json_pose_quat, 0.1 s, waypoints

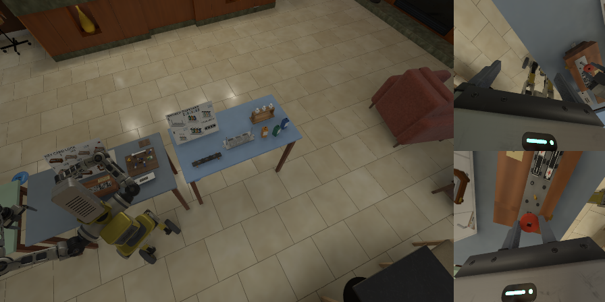R 439 20 154, -1 -1 -100, -100 -3 1, 36. L 400 301 334, 0 0 -100, 20 -98 0, 110. Base. Camera -739 -262 1642, 30 -38 -87, -79 -61 -1
{"right": {"position": [0.439, 0.020, 0.154], "rotation": [0.006, 0.717, -0.697, 0.000], "gripper": 0.036}, "left": {"position": [0.400, 0.301, 0.334], "rotation": [0.001, -0.995, -0.101, -0.002], "gripper": 0.110}, "base": [0.000, 0.000, 0.000]}

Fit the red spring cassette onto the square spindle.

{"right": {"position": [0.441, 0.022, 0.149], "rotation": [0.001, 0.719, -0.695, 0.001], "gripper": 0.000}, "left": {"position": [0.400, 0.299, 0.335], "rotation": [0.002, -0.995, -0.096, 0.001]}}
